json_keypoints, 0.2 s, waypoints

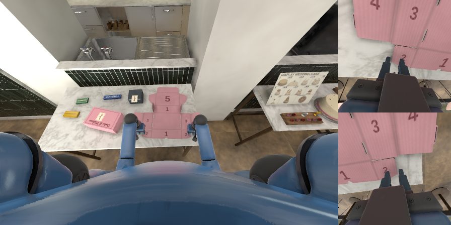R 385 -167 41, 0 8 -100, -2 -100 -8, 25. L 392 210 40, 0 -8 -100, -2 -100 8, 25. Base. Head 0 60. Camera 96 0 865, 50 0 -87, 0 -100 0
{"right": {"points": [384.9, -176.2, 160.5, 385.6, -144.2, 42.6, 384.8, -189.1, 39.1]}, "left": {"points": [392.4, 220.1, 159.9, 391.5, 187.6, 42.2, 392.3, 232.6, 38.4]}, "base": [0.0, 0.0, 0.000], "head": [0.001, 1.052]}

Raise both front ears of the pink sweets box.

{"right": {"points": [384.9, -172.2, 132.5, 385.6, -140.2, 14.6, 384.8, -185.1, 11.1]}, "left": {"points": [392.4, 216.1, 131.9, 391.5, 183.6, 14.2, 392.3, 228.6, 10.4]}, "base": [0.1, -0.2, 0.000], "head": [-0.002, 1.051]}
